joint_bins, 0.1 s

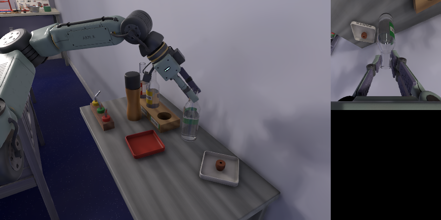R joints -62 106 68 116 -105 -62 -15, 728 -114 1019, 45 -47 -76, 72 69 0, 26. Torso joints 587. Base. Camera 240 -468 1321, 62 59 -52, 70 -71 3

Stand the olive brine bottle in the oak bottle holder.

128 131 125 132 141 120 99 1 128 128 128 128
